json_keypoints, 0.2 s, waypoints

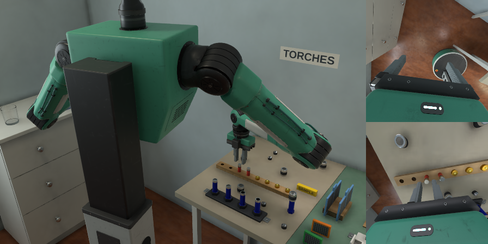R 451 -203 858, 0 0 -100, -25 -97 0, 27. L 453 479 993, 0 0 -100, 0 -100 0, 110. Base. Camera -763 -580 1661, 79 42 -44, 45 -89 -4
{"right": {"points": [451.2, -203.3, 977.9, 457.1, -180.7, 857.9, 445.4, -225.9, 857.9]}, "left": {"points": [453.5, 479.2, 1113.0, 453.2, 414.0, 993.1, 453.2, 544.0, 992.9]}, "base": [0.0, 0.0, 0.000]}

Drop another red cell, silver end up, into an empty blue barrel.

{"right": {"points": [451.1, -202.9, 966.9, 456.9, -180.3, 846.9, 445.2, -225.5, 846.9]}, "left": {"points": [453.8, 479.0, 1113.0, 453.3, 413.8, 993.1, 453.3, 543.8, 992.9]}, "base": [-0.1, 0.0, 0.000]}
